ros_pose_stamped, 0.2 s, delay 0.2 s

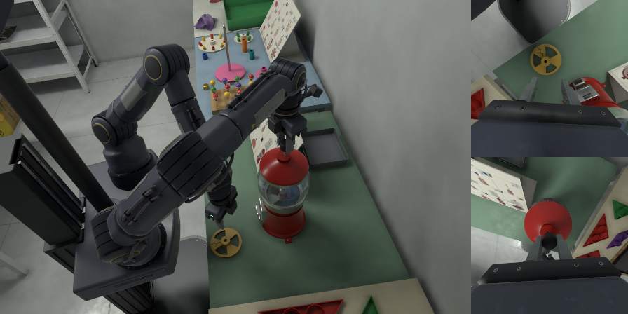R 531 -89 408, 1 0 -100, 27 -96 0, 28. L 322 -114 165, 0 0 -100, 71 71 0, 48. Base. Camera 299 -638 1050, 11 65 -75, 96 -27 -10
right_pose: {position: {x: 0.5315, y: -0.0888, z: 0.4077}, orientation: {x: 0.991, y: 0.136, z: 0.003, w: 0.001}}
right_gripper: {position: 0.0283}
left_pose: {position: {x: 0.3221, y: -0.1136, z: 0.1649}, orientation: {x: -0.382, y: -0.924, z: 0.001, w: 0.000}}
left_gripper: {position: 0.0476}
base: {forward: 0.0000, left: 0.0000, turn_left: 0.000}

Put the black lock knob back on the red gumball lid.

right_pose: {position: {x: 0.5312, y: -0.0846, z: 0.3956}, orientation: {x: 0.989, y: 0.145, z: 0.001, w: 0.001}}
right_gripper: {position: 0.0000}
left_pose: {position: {x: 0.3045, y: -0.1164, z: 0.0845}, orientation: {x: -0.458, y: -0.889, z: 0.001, w: -0.001}}
base: {forward: -0.0001, left: 0.0000, turn_left: 0.000}
